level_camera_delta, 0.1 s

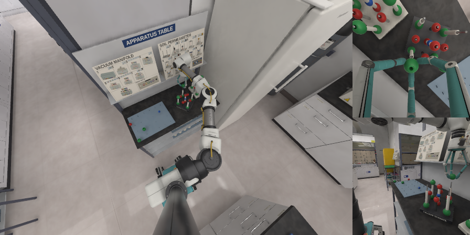R 67 907 793, 0 100 0, -65 0 -76, 28, tips 0 -20 199, 17 11 199, -18 11 199. Base. Camera 1112, 0 90 44, 100 0 0

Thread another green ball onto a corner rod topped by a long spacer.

R500502499500500501485t500511497i486490495m514491495 B500500500
